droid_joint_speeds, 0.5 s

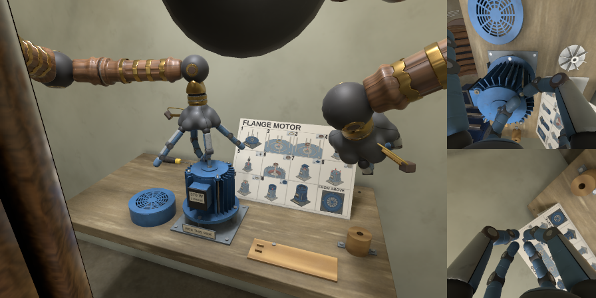R joints 73 103 -130 146 4 -75 11, 579 -412 288, 78 -26 -57, 12 95 -27, 19, tips 0 -19 179, 19 0 178, 0 19 178, -20 0 178. L joints 37 73 -96 111 76 -89 -58, 581 58 192, -5 -5 -100, 68 73 -7, 15, tips 0 18 162, 146 0 158, 0 -17 163, -146 0 158. Torso joints 418. Base. Camera -138 -316 569, 85 35 -39, 37 -93 -2

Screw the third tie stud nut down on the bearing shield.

[0.00, 0.00, 0.00, 0.00, 0.00, 0.00, 0.00, 0.90, 0.000, 0.000, 0.000, 0.000, 0.000, 0.000, 0.000, 0.000, 0.000, 0.000, 0.000, 0.000, -0.01, 0.00, 0.00, -0.01, 0.00, 0.00, -0.01, 0.98, 0.000, -0.014, 0.000, 0.000, 0.000, 0.000, 0.000, 0.014, 0.000, 0.000, 0.000, 0.000, 0.000, 0.000, 0.000, 0.000]
